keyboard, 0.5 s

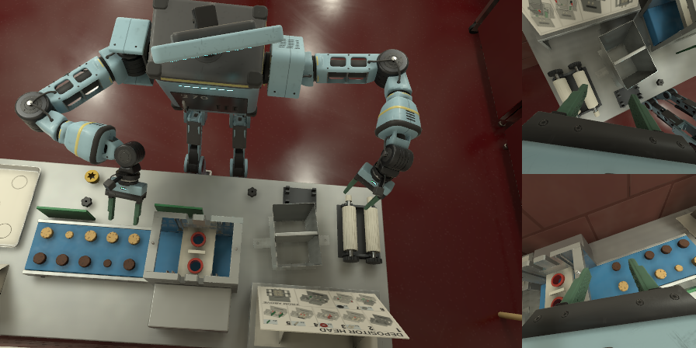R -340 1189 363, -14 64 -75, -98 1 19, 68. L 407 1180 447, -32 91 -27, -78 -9 62, 74. Base. Camera 1506, 7 91 40, 100 -7 0

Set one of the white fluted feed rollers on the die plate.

R> a54 r12 w6 k4 e2 j1 L> d60 f108 w2 k5 q16 l7
